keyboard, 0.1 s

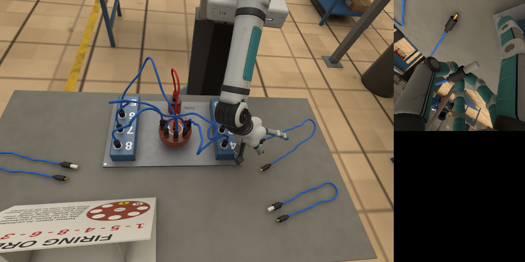R 290 631 379, 60 79 15, -24 0 97, 17, tips 0 -17 146, 89 -29 145, 9 13 145, -9 13 146, -89 -29 145. Base. Camera 1537, 10 84 54, 99 -12 0

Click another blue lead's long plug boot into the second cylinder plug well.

> a5 f8 x15
